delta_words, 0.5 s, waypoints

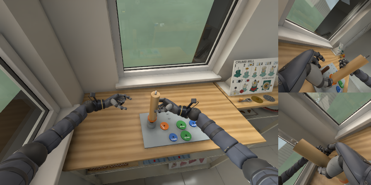R 87 515 404, -95 2 -30, -30 0 95, 41, tips 16 19 124, 24 75 125, 7 75 125, -10 43 56, -22 42 51. L -72 535 451, 94 17 -29, -30 1 -95, 43, tips 15 -7 124, 15 -86 125, 6 -44 74, -10 -40 66, -21 -39 60. Base. Camera 726, 0 70 71, 100 0 0

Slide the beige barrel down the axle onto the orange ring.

R right 24 away 8 tipaway 1 tipright 4 open 19t500490500i500509500m500509500r500499504l500498504 L right 0 close 1t500500500i500500500m500500499r500500500l500500500 B500500500
